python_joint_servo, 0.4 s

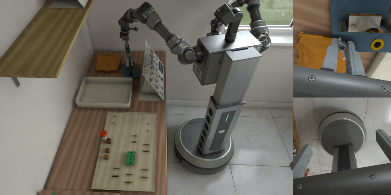R joints 123 11 -110 129 -60 17 -153, 378 -87 995, 0 0 -100, 0 -100 0, 110. L joints -41 145 -5 79 -33 47 -158, 529 586 1026, 0 0 -100, -97 24 0, 14. Torso joints 699. Base. Camera -1020 764 2063, 67 -14 -73, -23 -97 -2
right.servo_j([2.149, 0.195, -1.918, 2.260, -1.040, 0.300, -2.667])
right.gripper.move(0.110)
left.servo_j([-0.717, 2.529, -0.092, 1.383, -0.577, 0.823, -2.763])
left.gripper.move(0.014)
torso.move(0.699)
base.move(0.000, 0.000, 0.000)

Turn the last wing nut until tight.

right.servo_j([2.148, 0.197, -1.919, 2.261, -1.040, 0.299, -2.668])
left.servo_j([-0.714, 2.537, -0.104, 1.389, -0.558, 0.826, -2.812])
left.gripper.move(0.011)
